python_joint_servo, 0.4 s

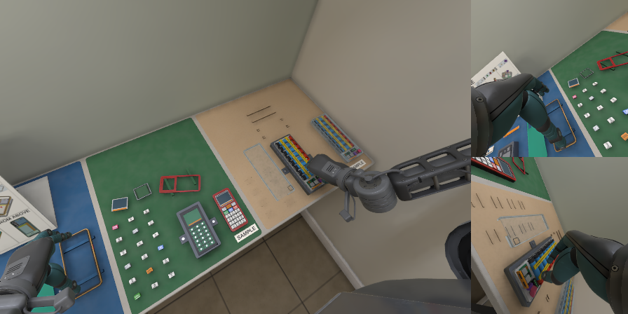R joints 5 92 -72 140 -29 -60 78, 282 -362 895, 21 -41 -89, 94 34 6, 10, tips 15 29 125, 15 64 125, 6 44 74, -10 40 66. L joints -31 46 9 142 26 -71 32, 368 312 979, 0 1 -100, -100 0 0, 96, tips 15 12 123, 21 -106 124, 4 -106 125, -13 -107 122. Torso joints 452. Base. Camera 184 50 1499, 39 -30 -87, -51 -86 7
right.servo_j([0.087, 1.599, -1.264, 2.442, -0.502, -1.039, 1.360])
right.gripper.move(0.010)
right.move_thumb(0.015, 0.029, 0.125)
right.move_index(0.015, 0.064, 0.125)
right.move_middle(0.006, 0.044, 0.074)
right.move_ring(-0.010, 0.040, 0.066)
left.servo_j([-0.537, 0.805, 0.158, 2.476, 0.450, -1.233, 0.556])
left.gripper.move(0.096)
left.move_thumb(0.015, 0.012, 0.123)
left.move_index(0.021, -0.106, 0.124)
left.move_middle(0.004, -0.106, 0.125)
left.move_ring(-0.013, -0.107, 0.122)
torso.move(0.452)
base.move(0.000, 0.000, 0.000)

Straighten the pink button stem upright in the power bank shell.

right.servo_j([0.054, 1.491, -1.286, 2.433, -0.466, -1.394, 1.411])
right.move_index(0.016, 0.064, 0.125)
right.move_middle(0.005, 0.043, 0.074)
right.move_ring(-0.010, 0.040, 0.067)
